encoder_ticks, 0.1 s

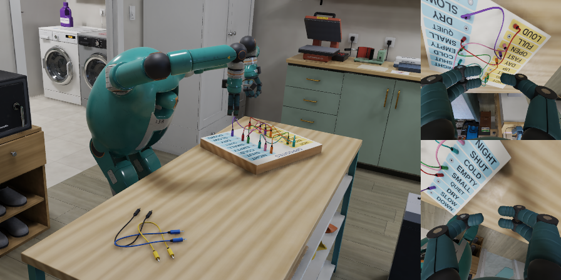R joints 128 57 -79 89 113 -93 121, 522 -99 230, -4 7 -100, 49 -87 -8, 22, tips 0 -20 129, 12 19 131, -12 19 131. L joints 103 74 -48 118 93 -102 -22, 484 205 225, 25 1 -97, 1 100 1, 29, tips 0 24 130, 12 -23 131, -12 -22 131. Torso joints 396. Base. Camera 1201 -1505 705, -45 82 -35, 87 50 6
3499,2695,1145,3056,3328,987,3429,22,0,-20,129,12,19,131,-12,19,131,3221,2888,1505,3389,3101,883,1793,29,0,24,130,12,-23,131,-12,-22,131,396,0,0,2048

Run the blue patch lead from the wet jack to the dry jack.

3499,2697,1145,3059,3329,987,3429,22,0,-20,129,12,19,131,-12,19,131,3222,2887,1504,3389,3101,882,1795,29,0,24,131,12,-23,131,-12,-23,131,396,0,-16,2048
